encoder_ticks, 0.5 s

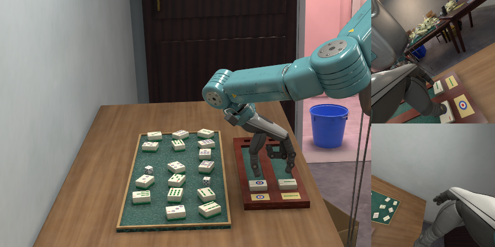R joints 124 -2 -59 66 68 -114 61, 469 24 1391, 0 0 -100, 100 0 0, 96, tips 15 -12 123, 21 106 124, 4 106 125. L joints 37 63 -50 89 91 -105 -127, 299 411 864, -7 11 -99, 86 51 -1, 37, tips 14 -10 124, 15 -83 125, 7 -43 69. Torso joints 358. Base. Camera 33 1584 1424, 35 -87 -35, -93 -36 -5
3455,2024,1373,2799,2823,752,2744,96,15,-12,123,21,106,124,4,106,125,2469,2762,1478,3063,3088,856,608,37,14,-10,124,15,-83,125,7,-43,69,358,0,0,2048

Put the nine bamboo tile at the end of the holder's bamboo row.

3455,2024,1373,2799,2823,751,2744,96,15,-12,123,21,106,124,4,106,125,2501,2715,1648,2677,3236,1039,604,38,15,-10,124,15,-84,125,7,-44,74,358,0,0,2048
